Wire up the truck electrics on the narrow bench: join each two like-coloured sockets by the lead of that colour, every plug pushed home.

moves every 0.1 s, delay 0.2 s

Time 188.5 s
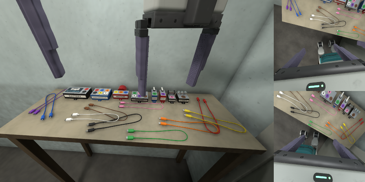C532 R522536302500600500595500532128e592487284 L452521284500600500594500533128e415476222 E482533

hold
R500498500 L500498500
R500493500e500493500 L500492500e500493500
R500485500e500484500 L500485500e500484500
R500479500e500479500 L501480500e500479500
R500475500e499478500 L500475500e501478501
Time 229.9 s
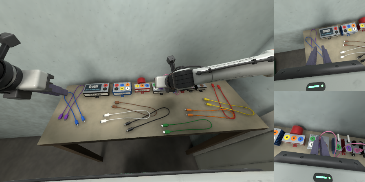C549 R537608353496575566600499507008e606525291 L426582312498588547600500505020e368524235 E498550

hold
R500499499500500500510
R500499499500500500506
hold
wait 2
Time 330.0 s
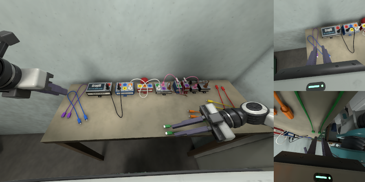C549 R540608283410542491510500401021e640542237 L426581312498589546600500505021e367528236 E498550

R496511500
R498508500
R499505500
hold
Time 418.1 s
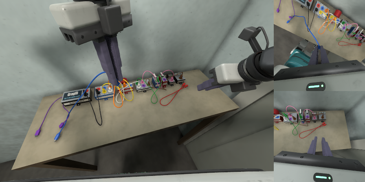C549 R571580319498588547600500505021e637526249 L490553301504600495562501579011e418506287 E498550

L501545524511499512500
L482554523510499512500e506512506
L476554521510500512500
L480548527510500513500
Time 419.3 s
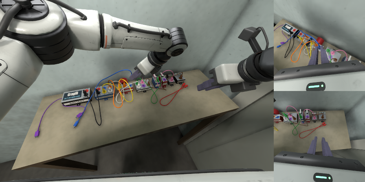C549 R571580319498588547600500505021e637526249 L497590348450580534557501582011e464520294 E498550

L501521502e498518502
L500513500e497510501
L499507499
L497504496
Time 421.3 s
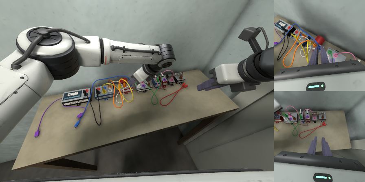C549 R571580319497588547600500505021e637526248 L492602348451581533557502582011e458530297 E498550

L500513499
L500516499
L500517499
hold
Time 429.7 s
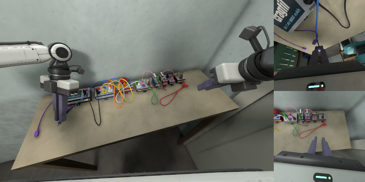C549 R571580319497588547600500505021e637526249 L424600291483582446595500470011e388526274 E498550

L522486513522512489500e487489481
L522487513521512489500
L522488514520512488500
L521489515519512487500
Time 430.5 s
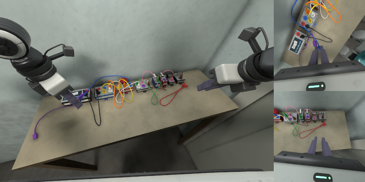C549 R571580319497588547600500505021e637526248 L443590304508599510577500437011e376523257 E498550

L502496529517512482500
L498497530516512482500
L497498530515512481500
L498499532513512481500
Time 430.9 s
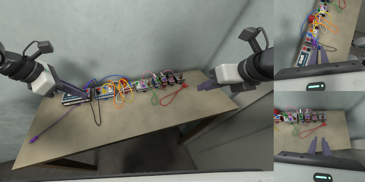C549 R571580319497588547600500505021e637526248 L445588316537588530564500423011e369531244 E498550

L500501534512510483500
L508510536508506490500e507502521
L516518534
L521521526
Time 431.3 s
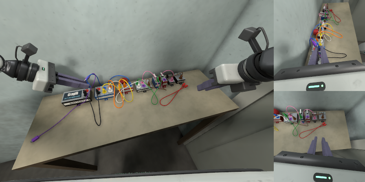C549 R571580319497588547600500505021e637526248 L444588331563569537551499414011e367536239 E498550

L521522515
L516517508
L511512506
L506506503
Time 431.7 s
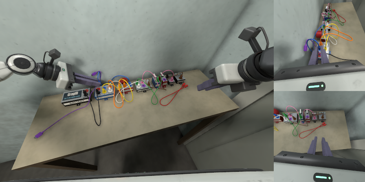C549 R571580319497588547600500505021e637526248 L453597341564568537550500413011e372537252 E498550

hold
hold
L500500500
L500501500
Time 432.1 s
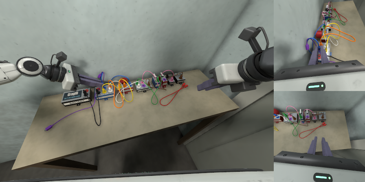C549 R571580319497588547600500505021e637526248 L455599342564568537550501413011e373538255 E498550

L500504500
L500507499501500501500
L500507499
L500506500
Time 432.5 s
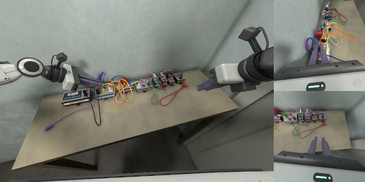C549 R571580319497588547600500505021e637526248 L455600342563568537550501413011e373538255 E498550

L499507500
L499510500
L499515499
L500518500
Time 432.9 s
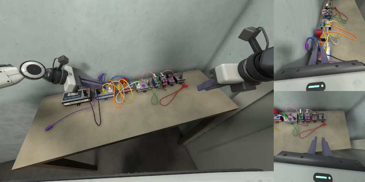C549 R571580319497588547600500505021e637526249 L455603342563567538550502413011e373539255 E498550

L499518500
L499515499
L499509499
L499503499
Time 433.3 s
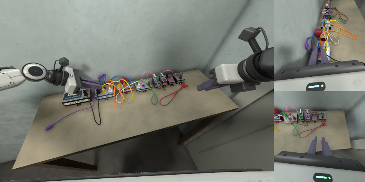C549 R571580319497588548600500505021e637526249 L455604343564566538550502413011e373540256 E498550

L499502499
hold
hold
hold
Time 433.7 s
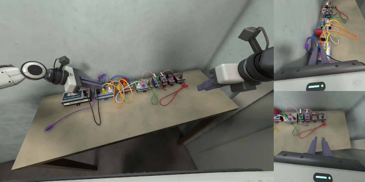C549 R571580319497588547600500505021e637526248 L455603342563568537550501413011e373539255 E498550

L499503500
L499506500
L499513500
L499520499
L498521499
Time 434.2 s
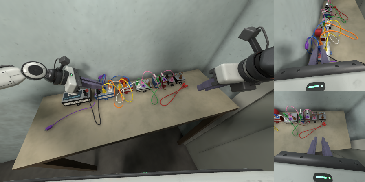C549 R571580319497588547600500505021e637526249 L455604342563568538550501413011e373540256 E498550

L498519499e502501504
L498511499e501495503
L498503499e500496500
L499501499e500498500
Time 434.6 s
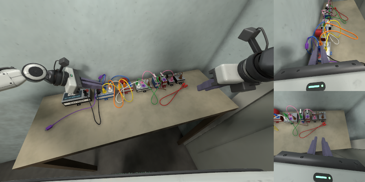C549 R571580319497588547600500505021e637526249 L455604343564566538550502413011e373540256 E498550

hold
hold
hold
L499501500
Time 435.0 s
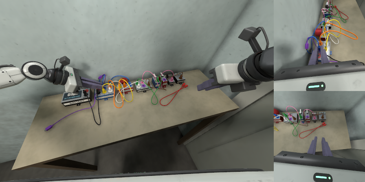C549 R571580319497588547600500505021e637526248 L455604342563568537550501413011e373539256 E498550

L499500500501500499510
L499500500501500500506
hold
hold
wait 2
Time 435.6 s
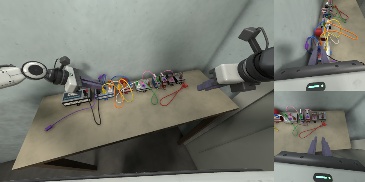C549 R571580319497588547600500505021e637526249 L455603342562568538550502413020e373538256 E498550

L500502498
L500501498
L500500498
L500499499
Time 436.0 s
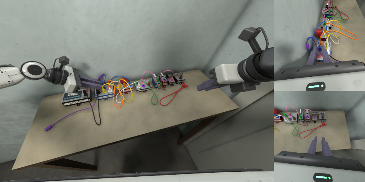C549 R571580319497588547600500505021e637526248 L455603342563568538550502413017e373539255 E498550

hold
hold
L500501499500500499483
hold
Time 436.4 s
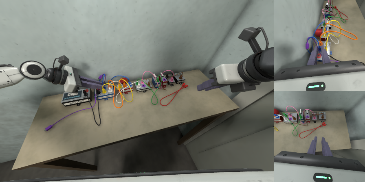C549 R571580319497588547600500505021e637526248 L455603342563568538550502413017e373538255 E498550

hold
L500501500
hold
hold
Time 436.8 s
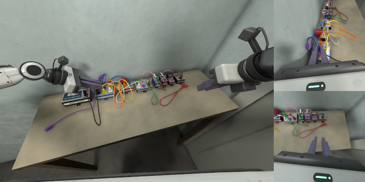C549 R571580319497588547600500505021e637526248 L455603342563567538550502414011e373539255 E498550

L500503500499501500500
L500505500498501500500
L500511500
L500517499499500500500
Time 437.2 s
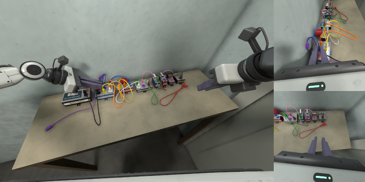C549 R571580319497588547600500505021e637526249 L455603342564567538550501413011e373539255 E498550

L499519499
L499516499
L499509499
L499502499
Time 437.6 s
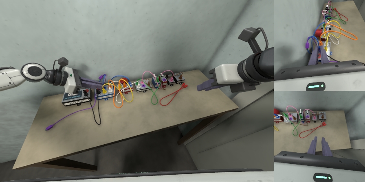C549 R571580319497588548600500505021e637526249 L455603343565566538550501413011e373540256 E498550

L500500499
hold
hold
hold
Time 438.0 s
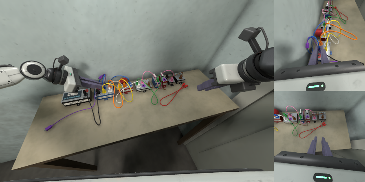C549 R571580319497588547600500505021e637526248 L455603342563568537550500414011e373539255 E498550

L500500499500501500510
L500500499500501500506
hold
L500500500500500499500
L499499499
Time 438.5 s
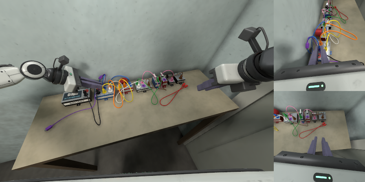C549 R571580319497588547600500505021e637526248 L455603342563568537550501413011e373539255 E498550

L495494497
L490486494
L484473490499498502500
L479464488497495505500
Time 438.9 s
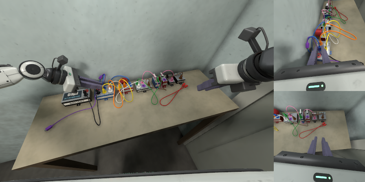C549 R571580319497588547600500505021e637526248 L454602341564568537550500413017e373539254 E498550

L468465485495492507500
L455472484494489509500
L445482483493488509500
L440490482492488509504
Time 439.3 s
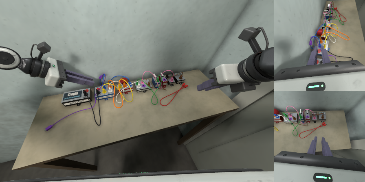C549 R571580319497588547600500505021e637526248 L444589336556573538556500417017e369535245 E498550

L438494482491488509500
L438494483491487509500
L438495483490487509500
L437495482490488509500
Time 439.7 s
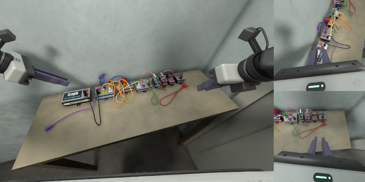C549 R571580319497588547600500505021e637526248 L419583328538584538571500429017e366534232 E498550

L437495482489488508500
L437495482489487507500
L438494483489488507500
L441495484489488507500
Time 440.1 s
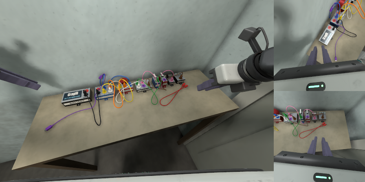C549 R571580319497588547600500505021e637526248 L391580320521593531583500444021e365535227 E498550

L452496487491490505500
Re499500500 L465497490493493504500e501494505
L480499495
L493499500499499501500
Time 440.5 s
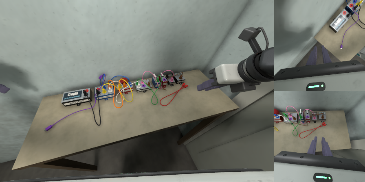C549 R571580319497588547600500505021e637526248 L367578312509598519591499459021e366534228 E498550

hold
hold
B500500501
B500500509
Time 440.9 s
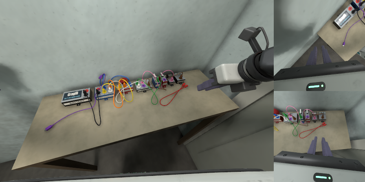C549 R571580319497588547600500505021e637526248 L362577311507598516593500462021e366533229 E498550

B500500523
R499500500 L499500499 B500500539
L499500498 B500500552
R499500500 B500500562
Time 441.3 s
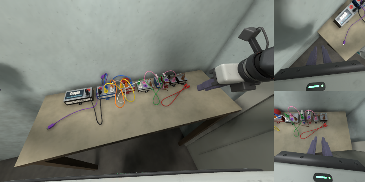C549 R571580319497588547600500505021e637526248 L362577311506599516592500462021e366533229 E498550

R499500501 L499500499 B500500567
B500500568
B500500565
B500500558
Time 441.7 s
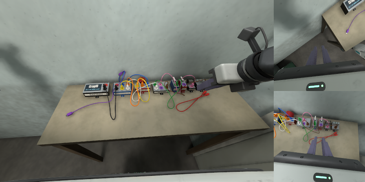C549 R570580319497588547600500505021e637526249 L362577311507598516593500462021e366533228 E498550

B500500547
R501500499 L501500501 B500500532
B500500516
R502500499 L502500502
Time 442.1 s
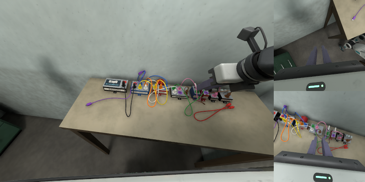C549 R570580319498588547600500505021e637526249 L362577310507598516593500462021e366533228 E498550

R501500500
hold
hold
R498500500500501500500
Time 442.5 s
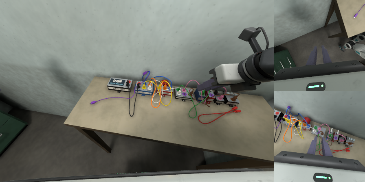C549 R571580319497588547600500505021e637526248 L362577311507598516592500462021e366533229 E498550

R489502499500506500500
R477504498499512500500
R463506496499519500500e466474559
R452508495498524500500e448474574
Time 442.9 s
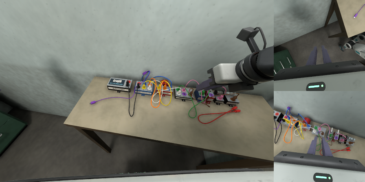C549 R569581319499588547600501501021e635524252 L362577311507599516592500462021e366533229 E498550

R446510495497526501500e432475573
R444509496497527502500e424480561
R441509497495526503500e424489548
R439509500493525505500e428498536
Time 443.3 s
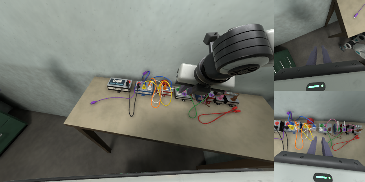C549 R550584316515589542595500468021e614512280 L362577311506599516593500462021e366533229 E498550

R437509503492524508500
R437508506491522510500
R436507509489520514500
R436507511487518518500
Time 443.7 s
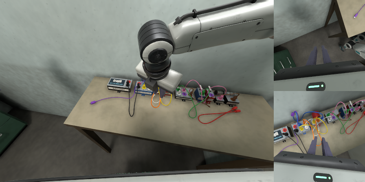C549 R523588316523594525575500434021e582511297 L362577311506599516593500462021e366533229 E498550

R438508511487515521500
R441508510487511523500
R445508509487508525500
R448509508488507526500
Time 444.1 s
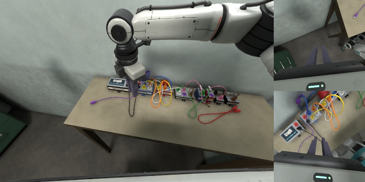C549 R495591320504600502553499415021e566521302 L362577311507599516593500462021e366533229 E498550

R451510506489506526500
R454510505489504527500
R456510505489503528500
R458511505489502528500
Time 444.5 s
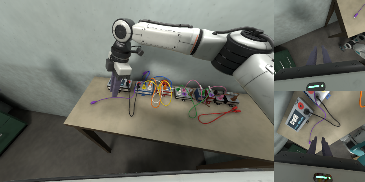C549 R472595322468593483543499410021e563536304 L362577311507599516592500462021e366533229 E498550

R460514504490501527500
R464518503491501526500e488545488
R474519501493502520500
R486519500496501512500
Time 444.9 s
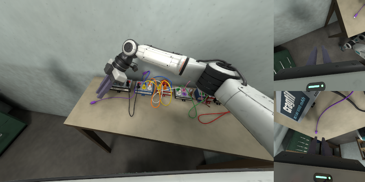C549 R453600323434568469541499409021e560556302 L362577311507599516592500462021e366533229 E498550

R494512500498500506500
R498505500
R500501500
hold
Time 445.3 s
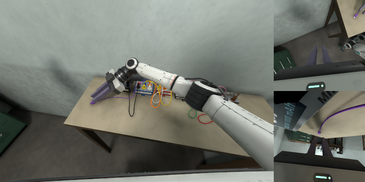C549 R445607323421550465541500409021e555568298 L362578311507599516592500462021e366533229 E498550

hold
hold
R497506501
R494511501
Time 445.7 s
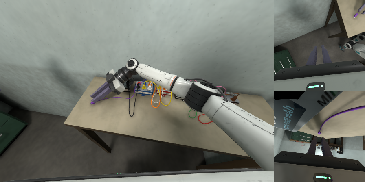C549 R445608323421550465540500409021e555568298 L362578311507599516592500462021e366533229 E498550

R494512500
R497511500
R499508499
R500505500
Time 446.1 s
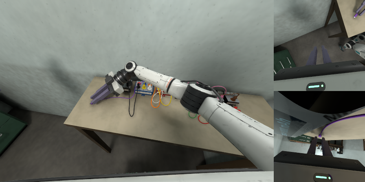C549 R443612323421550465541500409021e552569297 L362578311507599516592500462021e366533229 E498550

R499502500
hold
R500500500
R500500500500500500479
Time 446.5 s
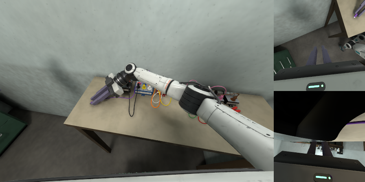C549 R442614323421550465541500409021e551570296 L362578311507599516592500462021e366533229 E498550

hold
R500500500
hold
hold
hold
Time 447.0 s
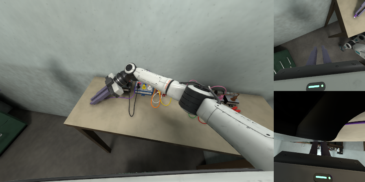C549 R443614323421550465540500409012e551570296 L362578311507599516592500462021e366533229 E498550

R500492500
R500483500
R500476500
R501475500
R500484500
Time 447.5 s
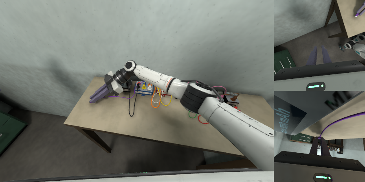C549 R442609323421550465540500409012e552569297 L362578311507599516592500462021e366533229 E498550

R500495500
hold
hold
R494490497500502500500
R487478494500505500500e507490505
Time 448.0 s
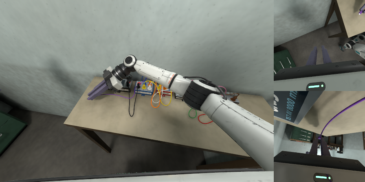C549 R443603323421550465540500409012e553566298 L362578311507599516592500462021e366533229 E498550

R480465492500508500500
R475456490500510501500
R472450488500512501500
R471449487500512501500
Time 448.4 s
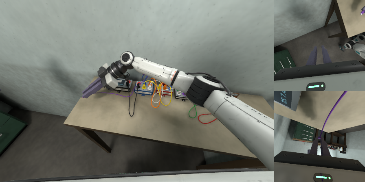C549 R437594321419550471534500406012e556562300 L362577311507599516592500462021e366533229 E498550

R471449487500512502500e492460507
R472451487499512502500
R475455488499511501500
R477460490500510501500e484453498
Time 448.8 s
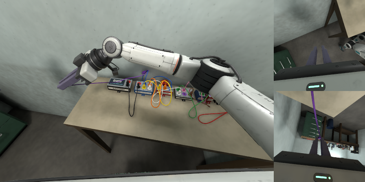C549 R425572315414549486516501401012e554548303 L362577311507599516592500462021e366533229 E498550

R479465489500508501500e485433491
R483471492499507501500e485423482
R487475496500507500500e484432475
R488476497500506500500e483448474
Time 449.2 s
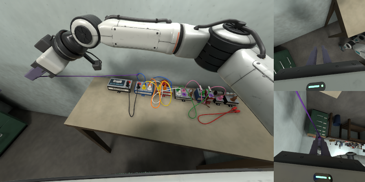C549 R414555310412548498502500400012e548525302 L362578311507599516592500462021e366533229 E498550

R488478496500505500500e484460475
R490482497500504501500e487472480
R493487497501503501500
R496493499501502500500
